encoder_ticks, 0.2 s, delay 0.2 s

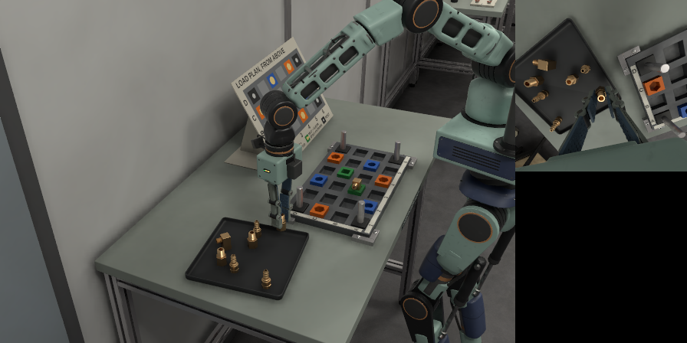R joints -72 53 -10 74 10 54 55, 280 552 74, 0 -1 -100, 8 -100 1, 21. Torso joints 434. Base. Camera -430 1372 871, 59 -62 -53, -74 -67 -4
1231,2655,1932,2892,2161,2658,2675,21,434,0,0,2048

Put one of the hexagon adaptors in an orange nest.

1263,2500,1947,3154,2144,2552,2537,10,434,0,0,2048
